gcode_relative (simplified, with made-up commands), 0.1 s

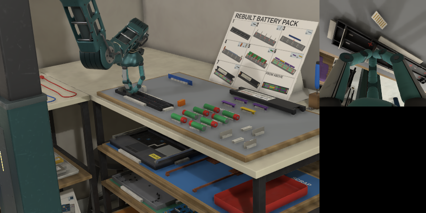R 414 257 44, 1 1 -100, -2 -100 -1, 1, tips 0 -10 152, 7 4 152, -7 4 152. Base. Camera -549 -1343 594, 53 79 -32, 81 -58 -6

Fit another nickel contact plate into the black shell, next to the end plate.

G91 G1 X0.0 Y0.0 Z0.0 A0.0 B0.0 C0.0 S0.0
M100 (thumb) 0.0 -1.7 1.1
M100 (index) 1.7 1.3 1.2
M100 (middle) -1.9 1.4 1.4
